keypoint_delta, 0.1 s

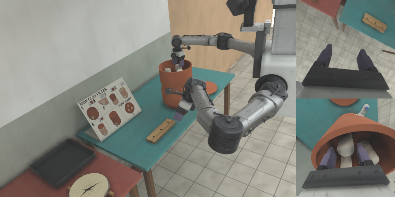R 118 776 1749, 0 100 0, 63 1 -78, 58. L 56 708 1011, -44 88 18, 39 0 92, 70. Base. Camera 1086, -7 51 86, 99 14 0

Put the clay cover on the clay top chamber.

R519460516473500484527500517 L500500500 B500500500
